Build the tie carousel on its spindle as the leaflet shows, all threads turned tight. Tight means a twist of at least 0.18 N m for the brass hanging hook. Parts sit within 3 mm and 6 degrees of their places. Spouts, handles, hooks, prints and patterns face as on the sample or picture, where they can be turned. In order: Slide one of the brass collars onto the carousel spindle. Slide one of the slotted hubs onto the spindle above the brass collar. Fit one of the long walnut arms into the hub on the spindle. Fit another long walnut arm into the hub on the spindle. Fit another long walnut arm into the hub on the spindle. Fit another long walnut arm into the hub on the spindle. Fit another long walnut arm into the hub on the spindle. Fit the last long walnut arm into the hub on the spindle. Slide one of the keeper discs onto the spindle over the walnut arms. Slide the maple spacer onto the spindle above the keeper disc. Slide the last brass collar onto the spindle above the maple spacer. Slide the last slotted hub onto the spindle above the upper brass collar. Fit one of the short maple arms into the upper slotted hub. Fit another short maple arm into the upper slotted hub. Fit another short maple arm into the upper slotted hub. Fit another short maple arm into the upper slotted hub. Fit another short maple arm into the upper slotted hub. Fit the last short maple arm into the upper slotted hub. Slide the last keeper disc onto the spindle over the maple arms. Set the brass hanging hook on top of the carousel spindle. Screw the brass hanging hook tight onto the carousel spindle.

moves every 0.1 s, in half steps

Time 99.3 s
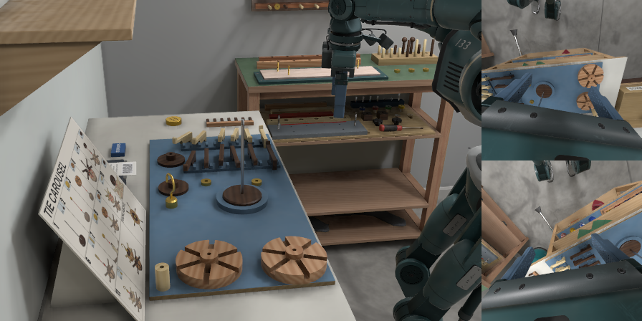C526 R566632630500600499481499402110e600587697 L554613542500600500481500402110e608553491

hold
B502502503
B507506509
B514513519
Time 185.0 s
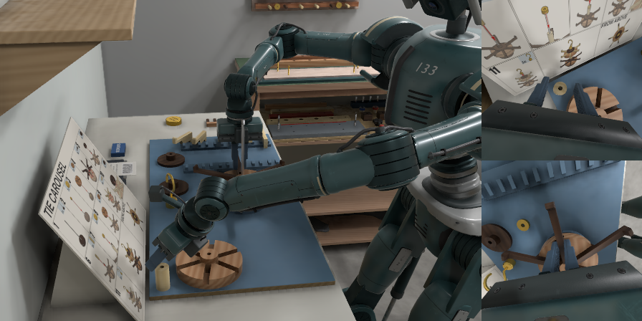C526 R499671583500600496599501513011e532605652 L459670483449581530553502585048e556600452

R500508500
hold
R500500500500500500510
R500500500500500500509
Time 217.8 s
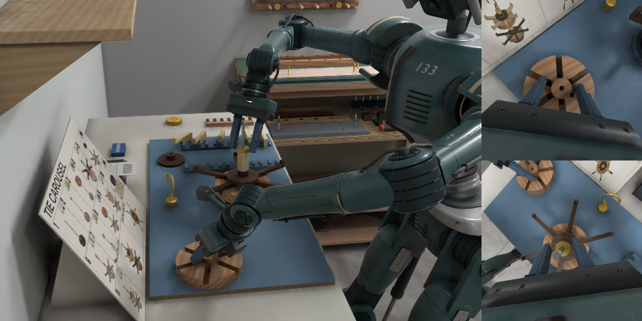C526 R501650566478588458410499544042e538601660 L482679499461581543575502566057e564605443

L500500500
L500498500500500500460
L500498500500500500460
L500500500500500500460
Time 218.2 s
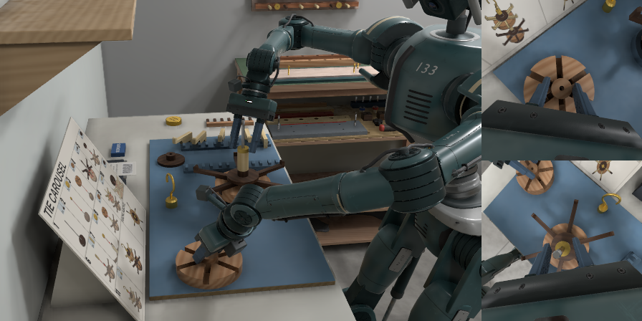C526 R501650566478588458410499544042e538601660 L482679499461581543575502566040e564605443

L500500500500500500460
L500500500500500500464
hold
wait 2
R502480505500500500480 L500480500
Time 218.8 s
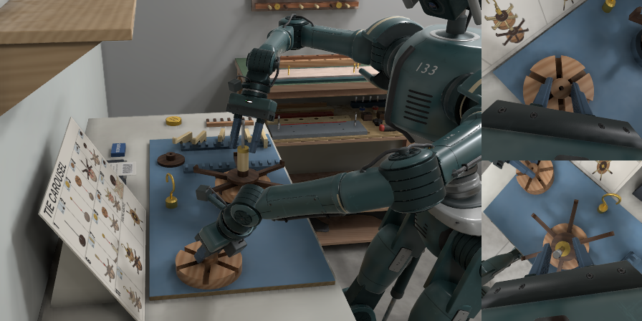C526 R501650566478588458410499544042e538601660 L482679499461581543576502566036e564605443

R507462516 L501456502
R517476543504496498500 L501426513500498500500
R526506569509494496500 L508410527500496500500
R527532586513492494500 L513410549500494500500e496430511
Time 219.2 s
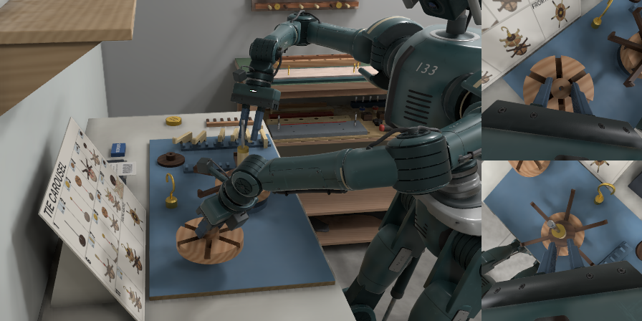C526 R504647577481590461409499542022e544600666 L483663503460581542574502567036e565596442

R522546595515490494500 L517420567500494500500e492428521
R512548602516488493500 L516424576502494499500e488430532
R501542607516490493500 L518424575502492499500e488434536
R495534607517490495500 L519426573500492500500
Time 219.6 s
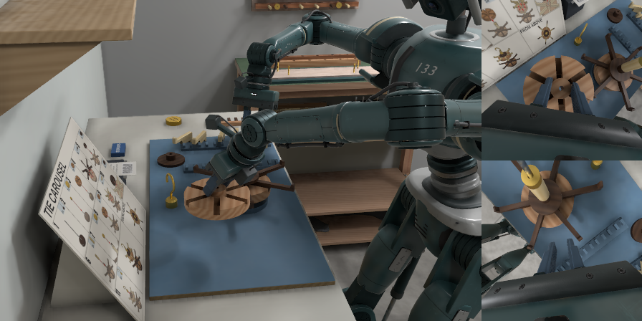C526 R506657599488595471406499534022e557601674 L486647518457581540570502572036e563581447

R490530610517490495500 L518424575500492500500
R487528609515490495500 L518426575502492499500
R483524610515490495500 L518424575502492499500
R481522611517490495500 L519426573500492500500
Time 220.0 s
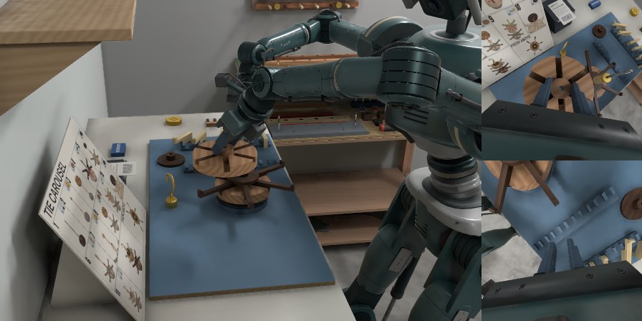C526 R503662619492598479404498528022e565601679 L490633532455581538566501575036e562568457

R481522611517490495500 L517432569500492500500
R481522611516490497500 L514442557500494500500
R481522611516490497500 L509458540500496500500
R482522607516490497500 L504476520
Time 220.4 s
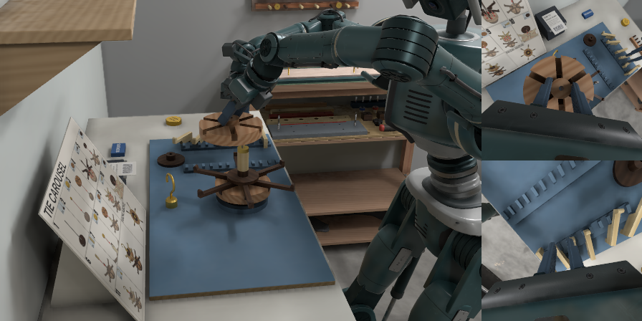C526 R499666643496599491402498520022e569602680 L493621544453581535562502578036e561560466

R483524599515492495500
R488532571512494497500 L500498500
R493536538506496499500
R498524514
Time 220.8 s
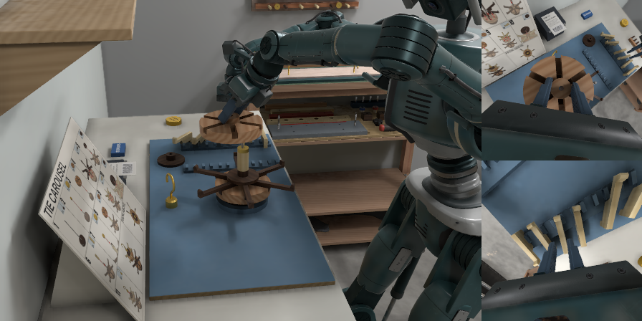C526 R496674659499600499401499516022e568602680 L493620545453581535562502578036e561560466

hold
hold
hold
hold
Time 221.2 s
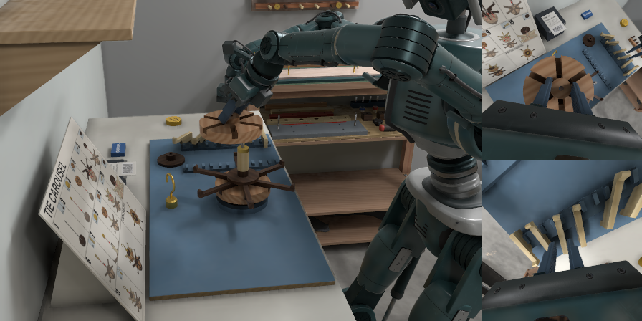C526 R496674659499600499401499516022e568602679 L493620545453581535562502578036e561560466

R500500500 L505500517
L510500537499498498500
L519500562497498497500
L523500577497500497500
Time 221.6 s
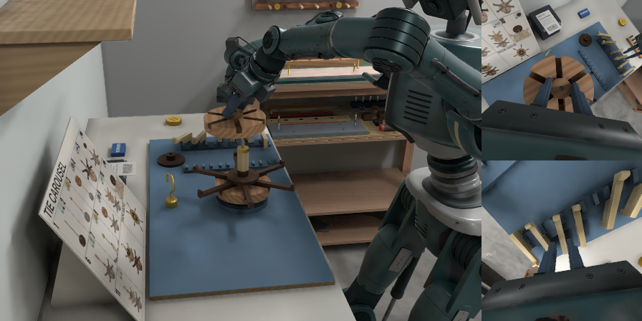C526 R496674659499600499401499516022e568602679 L495621555454582533561502579036e560558472

L525500581497500497500
L522502575497500497500
L515504554497500497500
L510506533
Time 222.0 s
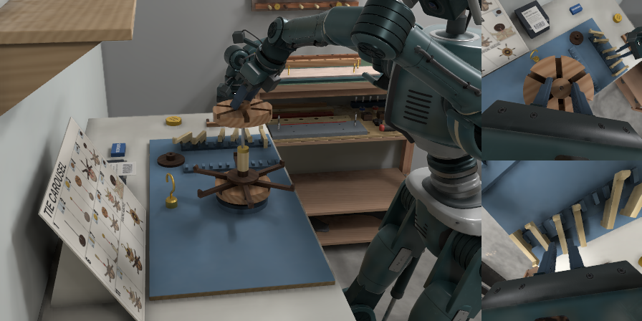C526 R496674659499600499401499516022e568602679 L499621568456584531561503579036e557557486

hold
L501500502
hold
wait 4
L500502500
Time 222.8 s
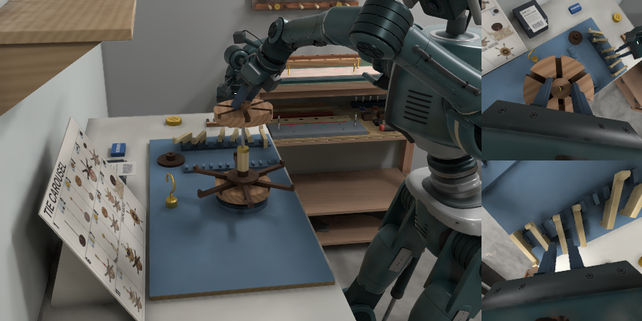C526 R496674659499600499401499516022e568602679 L499622569456584531561503579036e557557487

L500506500
L500508500
L500510500
L500510500
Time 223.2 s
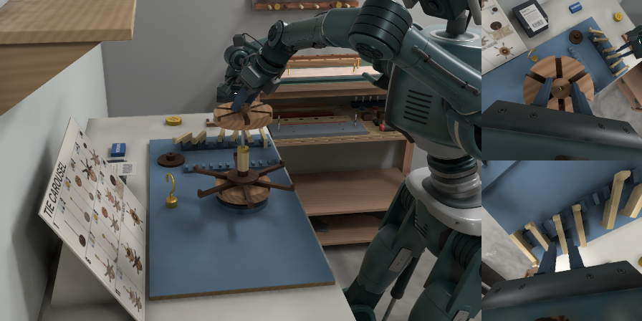C526 R496674659499600499401499516022e568602679 L499623569456584531561503579036e557557487

L501512502
L499510503
L499510503
L500510500
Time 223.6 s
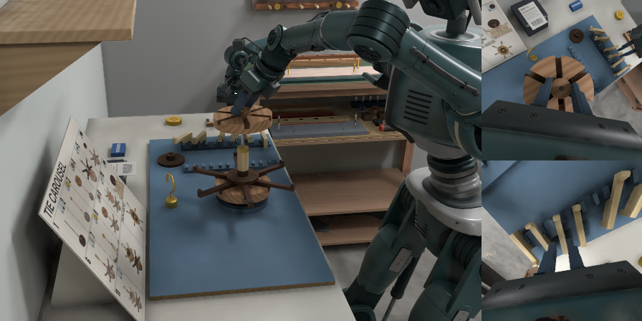C526 R496674659499600499401499516022e568602679 L499626569456584531561503579036e556558488

L500510500
L500512500
L502514499501500502500
L502516499503502503500
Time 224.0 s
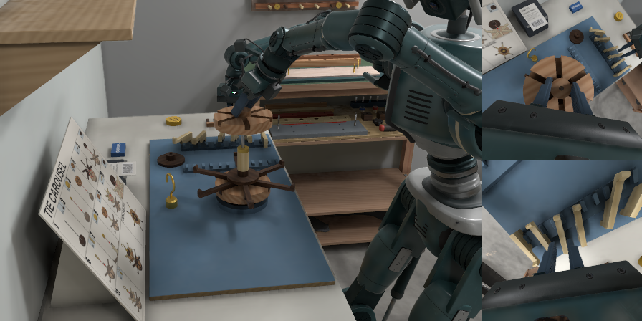C526 R497674659498600499401499516022e568602679 L499626569454583532561504579036e556558488

hold
L498500501499500498500
hold
hold
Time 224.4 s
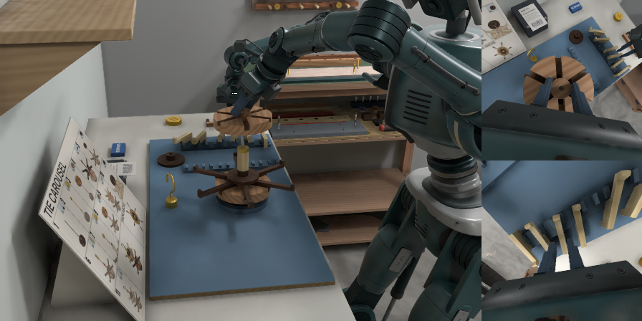C526 R496674659499600499401499516022e568602680 L499627569455583532561503579036e556558487

hold
hold
hold
L500494500
L502492499
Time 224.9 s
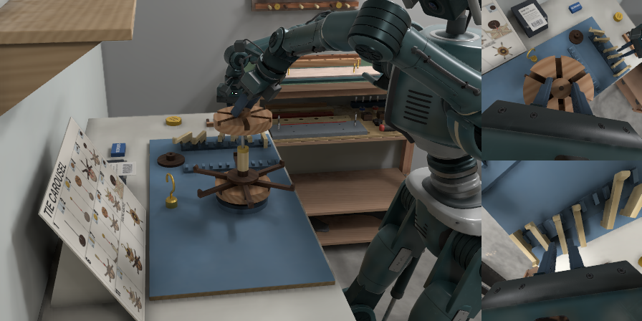C526 R496674659499600499401499516022e568602680 L499627569454583532561503579036e556558487

L502492499500500500500
hold
hold
L500500500
hold
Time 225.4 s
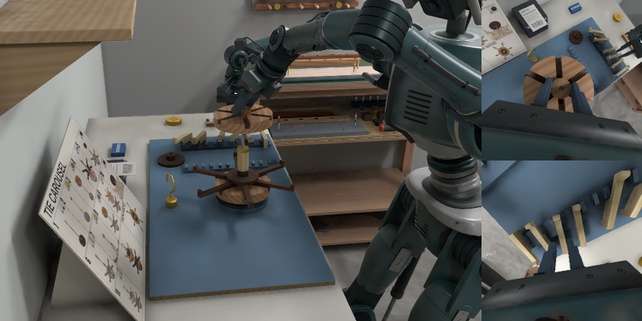C526 R496674659499600499401499516022e568602680 L499625569454583532561503579036e557558487

L500504500
L500506500
L500508500
L500510500
